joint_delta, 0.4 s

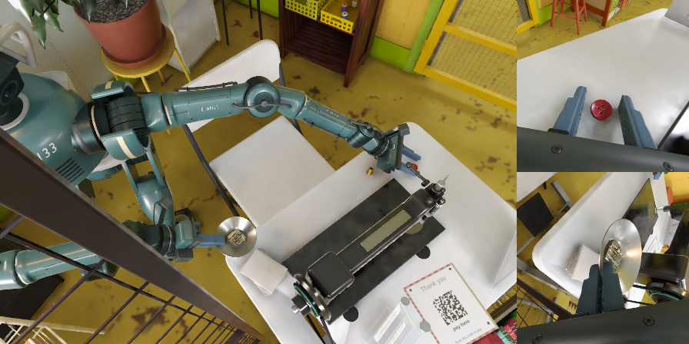R joints 94 -21 -97 73 -91 34 -81, 343 355 911, 3 76 -64, 2 64 77, 3. L joints 158 92 145 38 62 5 -105, 227 940 775, 40 75 -52, 88 -47 1, 40. Torso joints 284. Camera 613 447 1768, -44 5 -90, 24 97 -7

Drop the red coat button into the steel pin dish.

R488501507500485507501497 L465488505513595511433501
